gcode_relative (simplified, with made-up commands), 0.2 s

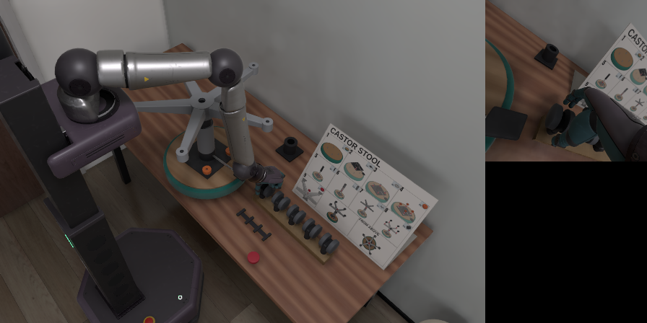R 481 -257 75, 0 1 -100, 99 -14 -1, 68, tips 15 6 127, 24 88 126, 6 89 125, -10 40 66, -22 39 59. Base. Camera -189 -859 1307, 43 47 -77, 75 -67 1

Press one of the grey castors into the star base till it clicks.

G91 G1 X-0.1 Y0.5 Z-6.1 A0.0 B0.0 C0.0 S66.3
M100 (thumb) 0.2 -0.7 0.6
M100 (index) 0.0 -1.9 -0.1
M100 (middle) 0.0 -2.9 0.1
